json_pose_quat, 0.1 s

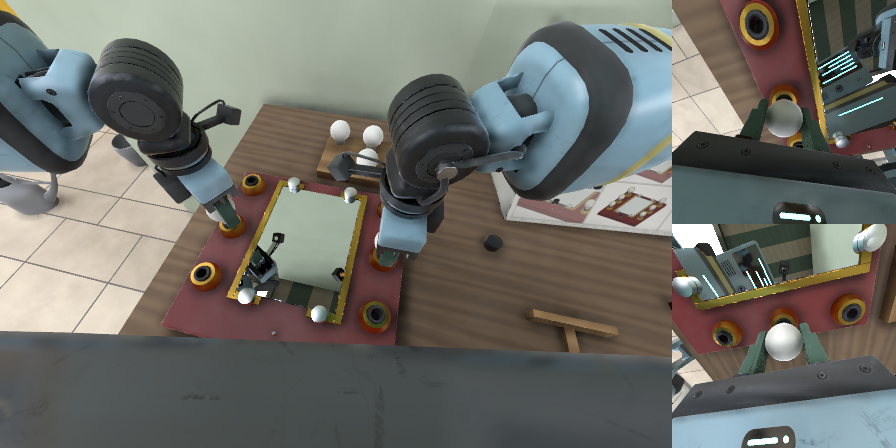R 385 -72 879, 0 0 -100, 98 -17 0, 43. L 438 202 879, 1 0 -100, -66 -75 0, 43. Base. Camera 203 3 1232, 52 2 -85, 4 -100 0
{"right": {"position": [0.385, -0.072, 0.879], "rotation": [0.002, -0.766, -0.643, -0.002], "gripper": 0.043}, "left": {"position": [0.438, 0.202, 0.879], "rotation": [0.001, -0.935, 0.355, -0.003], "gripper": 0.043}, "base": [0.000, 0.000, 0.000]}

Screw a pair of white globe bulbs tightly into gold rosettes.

{"right": {"position": [0.385, -0.073, 0.877], "rotation": [0.001, -0.879, -0.477, -0.002], "gripper": 0.039}, "left": {"position": [0.437, 0.201, 0.878], "rotation": [0.004, -0.811, 0.585, -0.002], "gripper": 0.039}}
